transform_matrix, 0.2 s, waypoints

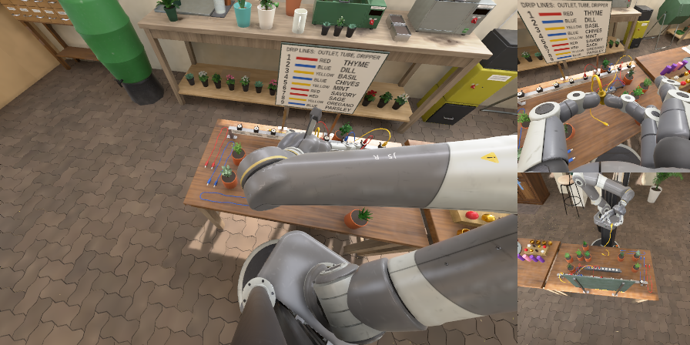R 343 239 474, 86 -5 -50, -2 -100 6, 6, tips 0 -18 160, 30 95 176, 0 11 160, -30 95 176. Base. Head 35 61. Camera -6 195 857, 40 28 -87, 57 -82 0
matrix: 0.503 -0.019 0.864 0.343 0.040 -0.998 -0.046 0.239 0.863 0.057 -0.501 0.474; gripper: 0.006; thumb: 0.000 -0.018 0.160; index: 0.030 0.095 0.176; middle: 0.000 0.011 0.160; ring: -0.030 0.095 0.176
base: 0.000 0.000 0.000
head: 0.612 1.061

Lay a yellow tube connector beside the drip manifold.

matrix: 0.513 -0.016 0.858 0.343 0.038 -0.998 -0.042 0.265 0.858 0.054 -0.512 0.440; gripper: 0.000; thumb: 0.000 0.000 0.146; index: 0.030 0.096 0.176; middle: 0.000 -0.010 0.148; ring: -0.030 0.096 0.176
